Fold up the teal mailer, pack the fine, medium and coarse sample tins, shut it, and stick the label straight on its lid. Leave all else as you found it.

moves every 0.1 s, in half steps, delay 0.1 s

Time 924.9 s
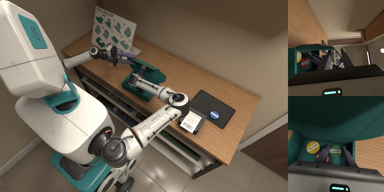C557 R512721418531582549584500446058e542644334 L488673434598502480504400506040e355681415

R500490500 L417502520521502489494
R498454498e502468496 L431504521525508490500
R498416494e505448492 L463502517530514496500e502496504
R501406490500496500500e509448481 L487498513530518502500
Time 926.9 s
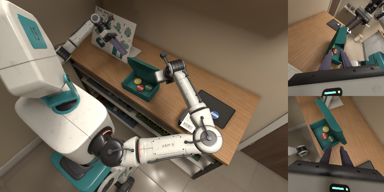C557 R529677395481587546592499540035e558630292 L473674446563558448479449417034e382659429

R523486508496464500500 L499500510530520506500
R521490521496464500500 L499500510530520506500
R524494530496464498500 L499502510531518508500
R525496536496464498500 L499500510530520506500
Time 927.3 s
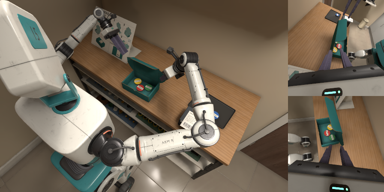C557 R534675399469588536577501564035e557631302 L472674448552573455468467411034e387653430

R525498540498464498500 L501500508530520506500
R525498540498466498500 L499500510530520506500
R523498537496468500500 L499500510530520506500
R514498523498480500500 L501500510528520506500
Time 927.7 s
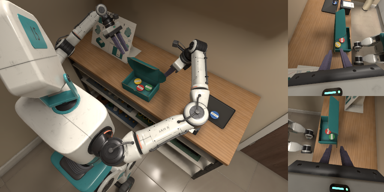C557 R539674408460589524557504582035e550631320 L472674451542584466455487412034e390648430

L501500508526518506500
L500498504518512505500
hold
R502500502
